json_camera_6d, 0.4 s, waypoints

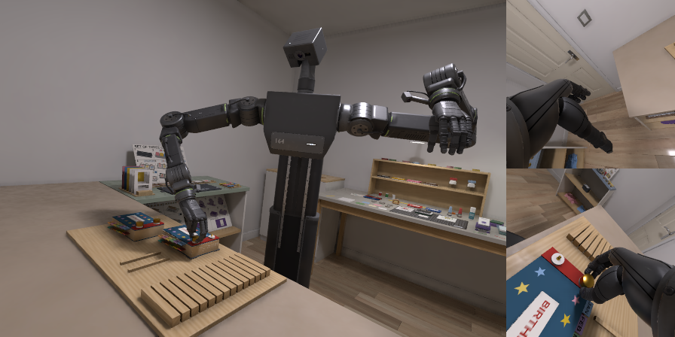R -181 214 827, -13 98 12, 77 18 -61, 23, tips 12 23 104, 20 58 105, 4 59 106, -8 36 47, -18 35 42. L 428 -45 608, -10 99 12, 29 -8 95, 81, tips 13 10 103, 18 -89 104, 3 -90 105, -11 -90 102, -24 -88 86. Base. Camera 400, 10 -99 -12
{"right": {"position": [-0.181, 0.214, 0.827], "rotation": [0.624, -0.017, 0.781, 0.771, 0.177, -0.612], "gripper": 0.023, "thumb": [0.012, 0.023, 0.104], "index": [0.020, 0.058, 0.105], "middle": [0.004, 0.059, 0.106], "ring": [-0.008, 0.036, 0.047], "little": [-0.018, 0.035, 0.042]}, "left": {"position": [0.428, -0.045, 0.608], "rotation": [-0.953, -0.133, 0.273, 0.285, -0.084, 0.955], "gripper": 0.081, "thumb": [0.013, 0.010, 0.103], "index": [0.018, -0.089, 0.104], "middle": [0.003, -0.090, 0.105], "ring": [-0.011, -0.090, 0.102], "little": [-0.024, -0.088, 0.086]}, "base": [0.000, 0.000, 0.000]}

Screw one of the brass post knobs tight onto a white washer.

{"right": {"position": [-0.179, 0.213, 0.824], "rotation": [-0.339, -0.141, 0.930, 0.935, 0.060, 0.350], "gripper": 0.019, "thumb": [0.013, 0.025, 0.104], "index": [0.020, 0.055, 0.105], "middle": [0.005, 0.057, 0.105], "ring": [-0.008, 0.034, 0.055], "little": [-0.017, 0.033, 0.050]}, "left": {"position": [0.428, -0.045, 0.608], "rotation": [-0.953, -0.132, 0.273, 0.285, -0.084, 0.955], "gripper": 0.081, "thumb": [0.013, 0.010, 0.103], "index": [0.018, -0.089, 0.104], "middle": [0.003, -0.090, 0.105], "ring": [-0.011, -0.090, 0.102], "little": [-0.024, -0.088, 0.086]}, "base": [0.000, 0.000, 0.000]}
